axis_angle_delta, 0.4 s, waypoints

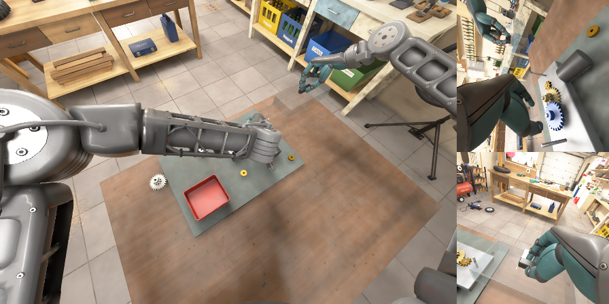R 652 -359 184, -13 28 -95, 91 41 -1, 10, tips 16 35 124, 24 60 125, 7 60 125, -10 43 56. L 526 -114 119, 40 39 -83, -69 72 1, 21, tips 15 -22 124, 15 -72 125, 6 -43 74, -10 -40 66. Base. Head -8 64. Camera 222 -8 597, 44 -6 -90, -13 -99 0

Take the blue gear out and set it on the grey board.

right position: 0.0 0.0 0.0; gripper: 0.0; thumb: 0.1 0.9 -0.3; index: -0.1 -0.4 -0.1; middle: 0.0 -0.5 -0.2; ring: 0.0 0.0 0.0
left position: 0.2 0.2 -1.1; rotation: -0.13 -0.73 -0.67 0.3; gripper: 2.1; thumb: 0.0 0.0 0.0; index: 0.0 0.0 0.0; middle: 0.0 0.0 0.0; ring: 0.0 0.0 -0.1
